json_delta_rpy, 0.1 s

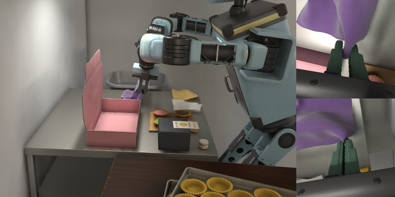R 459 -182 114, 12 0 -99, -2 -100 0, 2. L 489 26 88, 11 -17 -98, -99 2 -12, 12. Base. Camera 460 1450 580, 0 -94 -35, -100 -1 3

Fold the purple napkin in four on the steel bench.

{"right": {"position": {"x": -8.0, "y": 0.6, "z": -7.5}, "rotation": {"roll": -0.2, "pitch": 0.6, "yaw": -0.1}, "grip": 0.00}, "left": {"position": {"x": -7.0, "y": 0.3, "z": -5.7}, "rotation": {"roll": 0.2, "pitch": 0.6, "yaw": 0.0}, "grip": 0.05}}
